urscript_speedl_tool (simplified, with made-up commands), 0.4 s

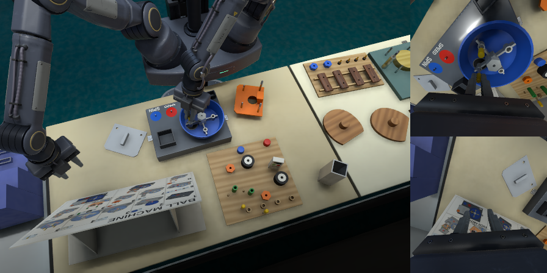R -393 730 227, 0 100 0, 71 0 71, 41. L -57 801 439, -12 97 -21, 88 0 -47, 10. Base. Camera 913, 0 91 41, 100 0 0

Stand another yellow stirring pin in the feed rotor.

right: speedl(in_tool([0.001, 0.001, -0.001, 0.00, 0.00, 0.00]), a=5)
right: rq_move(161)
left: speedl(in_tool([0.003, 0.001, 0.026, 0.00, 0.00, 0.00]), a=5)
left: rq_move(254)
set_base([0.000, 0.000, 0.000])
